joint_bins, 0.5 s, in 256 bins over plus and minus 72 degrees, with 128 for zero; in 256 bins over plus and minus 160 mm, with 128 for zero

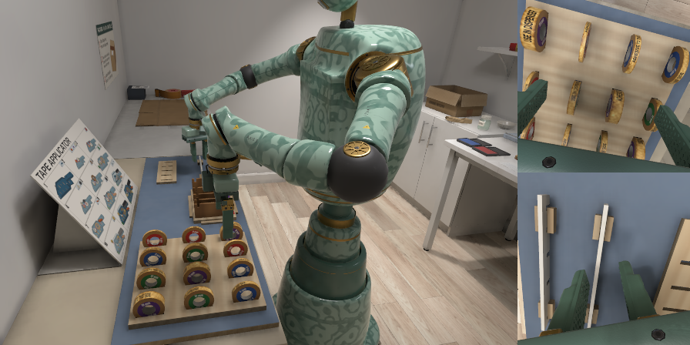R joints 63 51 -76 100 98 -99 145, 448 -274 89, -1 -1 -100, 91 41 -1, 32. L joints 65 60 -70 118 110 -112 96, 399 276 170, 0 0 -100, -6 100 0, 110. Torso joints 382. Base. Camera 448 947 602, -17 -89 -43, -99 17 4

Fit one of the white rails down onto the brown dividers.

126 134 129 121 128 135 147 74 128 128 128 128 128 128 128 255 128 128 128 128
